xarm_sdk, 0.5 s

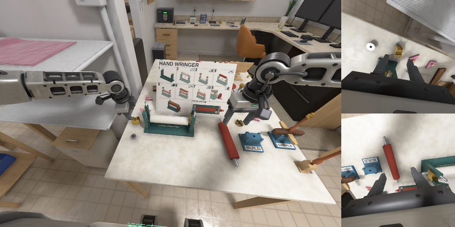R 409 -222 194, 0 0 -100, -6 100 0, 68. L 498 233 110, 21 2 -98, 97 13 21, 50. Base. Head 4 48. Camera 119 5 541, 67 5 -74, 7 -100 0
right.set_servo_cartesian([408.5, -221.6, 194.3, 179.8, 0.3, -176.4])
right.set_gripper_position(522)
left.set_servo_cartesian([497.6, 233.0, 109.5, 168.1, 0.2, 97.5])
left.set_gripper_position(388)
base.move(0.0, 0.0, 0.0)
head.move(4.1, 48.0)

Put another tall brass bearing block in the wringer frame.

right.set_servo_cartesian([384.2, -263.4, 163.7, 180.0, -0.3, -174.9])
left.set_servo_cartesian([497.6, 233.0, 109.7, 168.0, 0.2, 97.5])
base.move(-0.2, 0.0, 0.0)
